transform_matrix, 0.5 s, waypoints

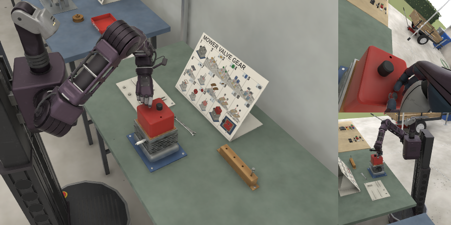R 392 -11 207, 1 0 -100, -21 -98 0, 8, tips 14 25 90, 15 53 91, 6 37 56, -8 34 49, -18 33 45. Base. Camera 209 -927 1080, 20 68 -70, 96 -27 1
matrix: 0.978 -0.207 0.006 0.392 -0.207 -0.978 -0.001 -0.011 0.006 0.000 -1.000 0.207; gripper: 0.008; thumb: 0.014 0.025 0.090; index: 0.015 0.053 0.091; middle: 0.006 0.037 0.056; ring: -0.008 0.034 0.049; little: -0.018 0.033 0.045
base: 0.000 0.000 0.000

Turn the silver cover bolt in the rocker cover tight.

matrix: 0.737 0.676 0.005 0.393 0.676 -0.737 -0.003 -0.013 0.001 0.005 -1.000 0.207; index: 0.015 0.054 0.091; middle: 0.006 0.037 0.061; ring: -0.008 0.034 0.055; little: -0.018 0.033 0.047
